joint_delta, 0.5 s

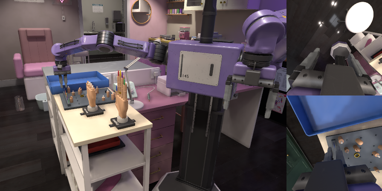R joints 111 38 -73 59 85 -89 60, 295 -774 74, 0 0 -100, -83 56 0, 14. L joints 152 36 34 96 -16 -95 60, 504 248 245, 0 0 -100, 0 -100 0, 94. Torso joints 734. Base. Camera 1115 268 475, -81 -47 -35, -51 86 2

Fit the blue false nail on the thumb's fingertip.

R478507523500498525491500 B500500500
